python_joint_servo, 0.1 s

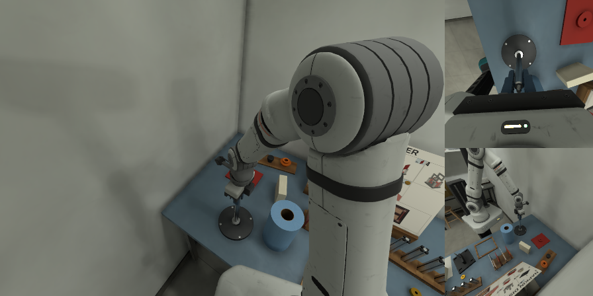R joints -36 21 131 0 29 145, 371 229 198, 0 0 -100, 95 -32 0, 18. Torso joints 595. Base. Camera 1 174 829, 67 21 -71, 30 -95 0
arm.servo_j([-0.636, 0.358, 2.281, -0.003, 0.502, 2.532])
arm.gripper.move(0.018)
torso.move(0.595)
base.move(0.000, 0.000, 0.000)

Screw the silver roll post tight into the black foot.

arm.servo_j([-0.637, 0.357, 2.284, -0.011, 0.493, 2.845])
arm.gripper.move(0.012)
